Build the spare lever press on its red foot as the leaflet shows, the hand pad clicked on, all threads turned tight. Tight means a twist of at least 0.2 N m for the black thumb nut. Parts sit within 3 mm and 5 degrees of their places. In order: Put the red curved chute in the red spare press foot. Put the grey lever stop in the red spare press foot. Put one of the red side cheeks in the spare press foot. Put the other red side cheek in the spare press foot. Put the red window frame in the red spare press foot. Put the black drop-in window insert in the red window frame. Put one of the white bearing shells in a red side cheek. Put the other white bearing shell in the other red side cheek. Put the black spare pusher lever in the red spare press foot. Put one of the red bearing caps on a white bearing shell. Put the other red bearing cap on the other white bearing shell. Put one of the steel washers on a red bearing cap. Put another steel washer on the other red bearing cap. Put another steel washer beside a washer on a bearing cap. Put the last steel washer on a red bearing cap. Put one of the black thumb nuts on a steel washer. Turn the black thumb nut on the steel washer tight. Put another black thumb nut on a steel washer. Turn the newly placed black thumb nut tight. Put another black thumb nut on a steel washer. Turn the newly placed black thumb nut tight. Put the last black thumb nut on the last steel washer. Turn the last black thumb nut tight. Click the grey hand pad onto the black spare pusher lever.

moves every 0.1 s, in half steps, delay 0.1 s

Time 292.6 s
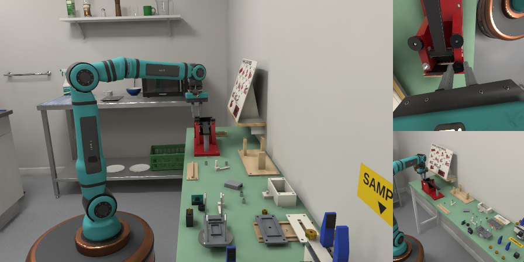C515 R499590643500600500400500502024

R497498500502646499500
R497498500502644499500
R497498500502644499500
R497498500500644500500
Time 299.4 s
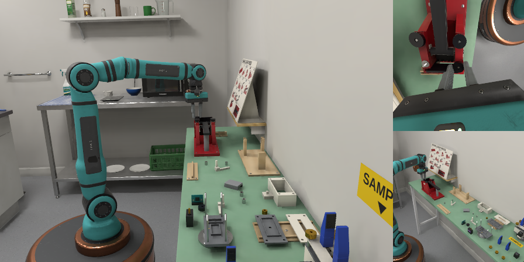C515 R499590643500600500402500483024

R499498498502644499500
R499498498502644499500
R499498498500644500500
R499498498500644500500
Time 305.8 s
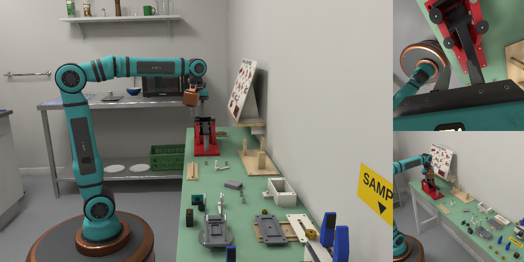C515 R500583613500600501599500489038

R499514324497410500500
R499512324499410498500
R499512324499410498500
R499512324497410500500
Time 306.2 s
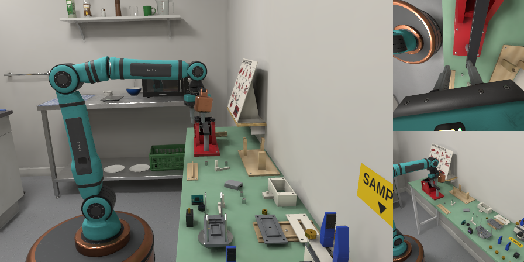C515 R500585586500600501593500537038

R499512324496410498500
R499512324496410498500
R498512326497410500500
R499512324497410500500
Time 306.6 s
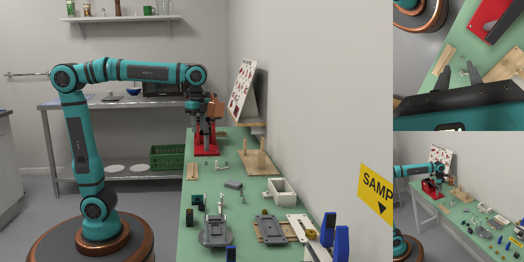C515 R500587559500600501565499576038

R499514324497410500500
R499514324497410500500
R498514326497410500500
R501512326497410500500
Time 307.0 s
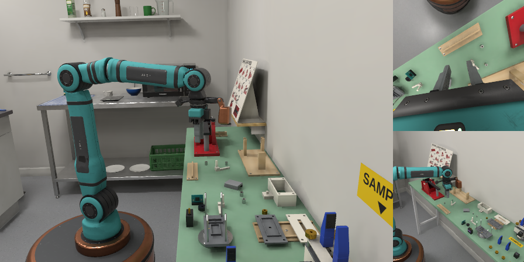C515 R501589529500600501515499599038

R501514326497410500500
R501514326498410501500
R499514324498410501500
R501516326498410501500
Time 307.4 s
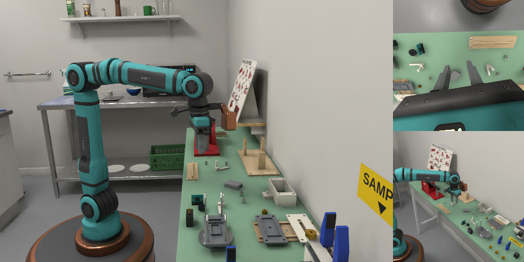C515 R501591505500600501473499596038

R500522329500410500500
R500534342499416498500
R499546357497426500500
R499562390497442500500
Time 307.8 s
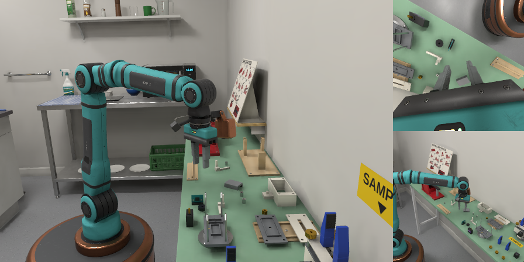C515 R501595476500600501427499569038

R499570423498460501500
R498568458498478501500
R498556481
R498536494
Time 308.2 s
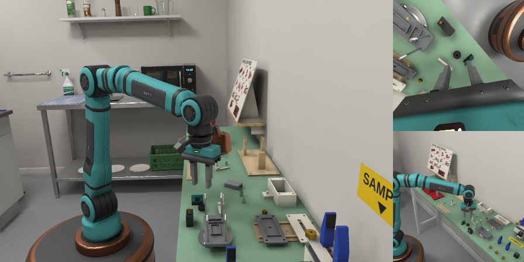C515 R501605464500600501415500552038

R499520498
R498508501500498500500
hold
hold
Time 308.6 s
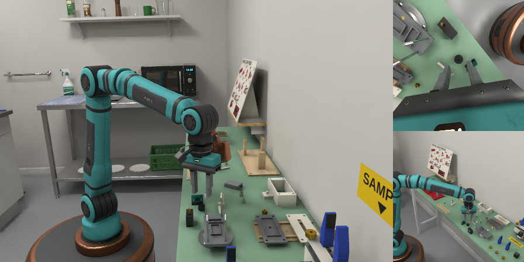C515 R501610463500600500414500550038

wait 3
R500498503
R499496506
hold
hold
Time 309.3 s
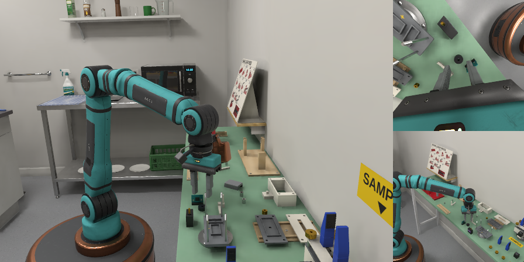C515 R502610463500600500413499550038

hold
hold
R500510503
R498522504
R498544504
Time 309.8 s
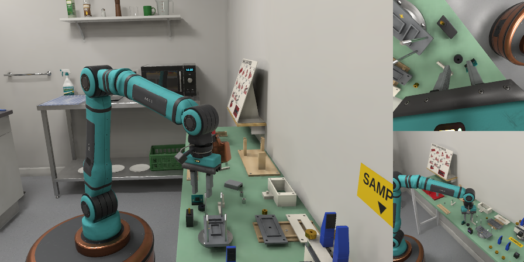C515 R502611464500600500413499550038

R498558504
R498558504
R498546501
R498526501
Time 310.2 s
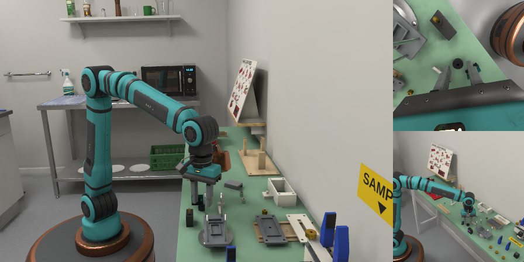C515 R502619464500600500413499550038

R498512501
hold
hold
hold
R498498501499500498462
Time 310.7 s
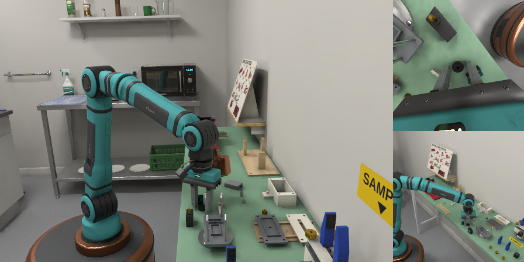C515 R501622464500600500413500550038

hold
hold
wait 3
R500494503
R500490503
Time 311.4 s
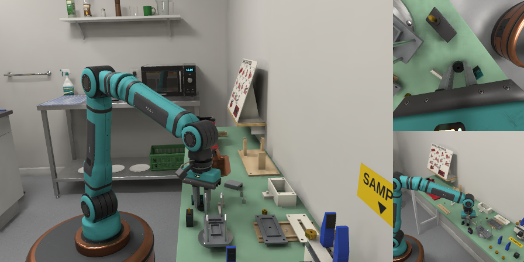C515 R501622464500600500413500550024

R500478503
R498464504
R499438506
R498414511500498500500
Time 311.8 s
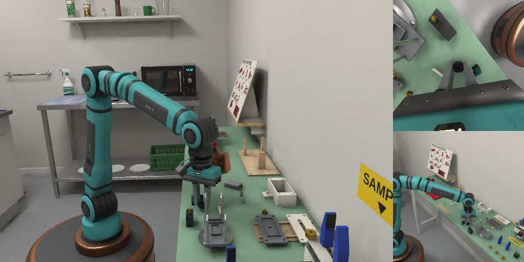C515 R502619464500600500413500550024

R501392524500492500500
R503376543500484500500
R506378574500472500500
R508390602501462502500
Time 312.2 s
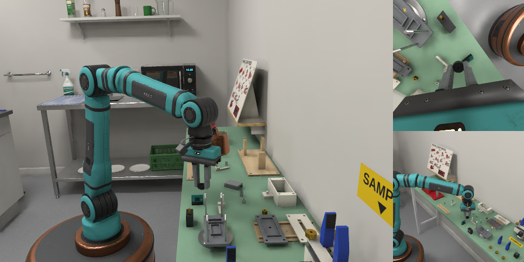C515 R502600469500600500410500544024

R511414630500454500500
R513438649501446502500
R514458663500440500500
R514470670500438500500
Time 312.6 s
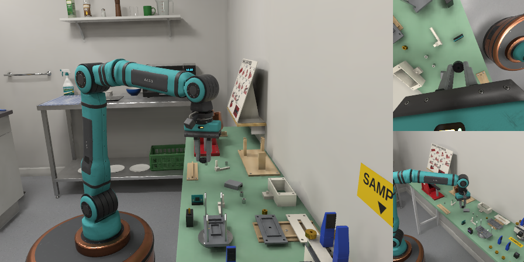C515 R504590487500600500402500522024

R514476673500436500500
R515480675503436500500
R515482675503436500500
R515484675503436500500
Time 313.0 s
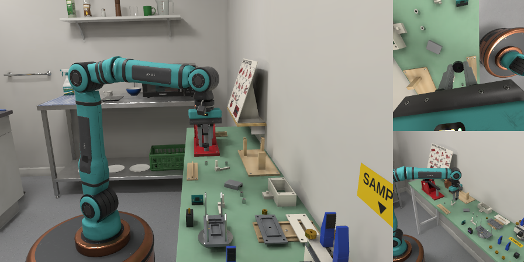C515 R506586514500600499401500488024

R515484675502436499500
R515484675502436499500
R515484675503436500500
R515484675503434500500
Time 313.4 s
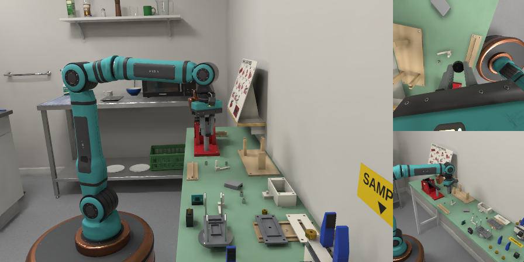C515 R509583541500600499411500455024

R517484673501434502500
R517484673501434502500
R517484673502436499500
R515484675503436500500
